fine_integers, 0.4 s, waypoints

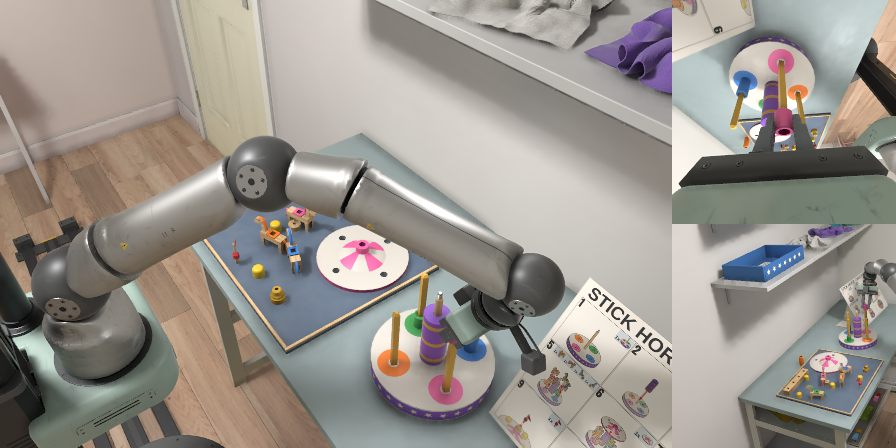R 504 -373 979, 0 47 -88, -100 0 0, 24. Camera 55 -749 1708, 40 63 -67, 83 -56 -3
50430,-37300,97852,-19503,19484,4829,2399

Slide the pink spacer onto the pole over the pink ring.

50406,-37232,88635,-19505,19481,4826,0
